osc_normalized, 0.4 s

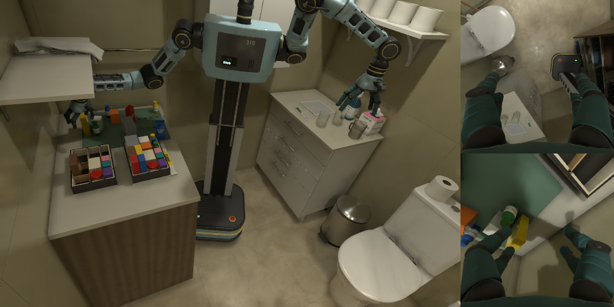R 166 -716 149, -16 -30 -94, 90 -44 -2, 77, tips 18 -46 131, 19 47 131, -19 47 131, -19 -47 131. L 325 464 461, 0 0 -100, 0 -100 0, 112, tips 19 66 131, 19 -66 131, -19 -66 131, -19 66 131. Base. Camera 1164 -81 863, -77 8 -64, 0 99 13

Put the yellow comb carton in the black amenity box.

[-0.280, -0.177, 0.048, -0.124, -0.001, 0.789, -0.37, 0.000, 0.000, 0.000, 0.000, 0.000, 0.000, 0.000, 0.000, 0.000, 0.000, 0.000, 0.000, 0.000, 0.000, 0.000, 0.000, 0.000, 0.000, -1.00, 0.000, 0.000, 0.000, 0.000, 0.000, 0.000, 0.000, 0.000, 0.000, 0.000, 0.000, 0.000, 0.000, 0.000, 0.000]
